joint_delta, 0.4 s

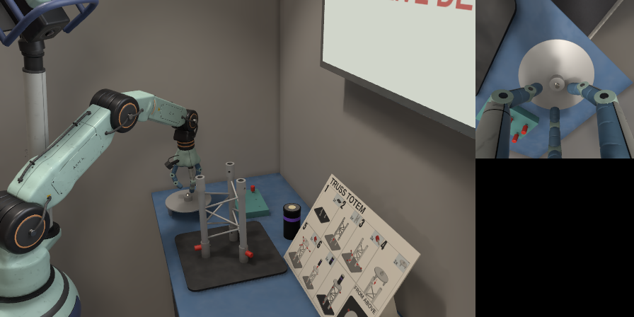R joints -68 53 62 -9 62 -49, 221 605 111, -2 1 -100, -51 86 2, 46, tips 0 -31 146, 27 16 146, -27 15 147. Torso joints 235. Base. Camera 622 -834 858, -14 91 -40, 99 13 -4

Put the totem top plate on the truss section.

R495498511494497481499t500500500i500500500m500500500 B500500500
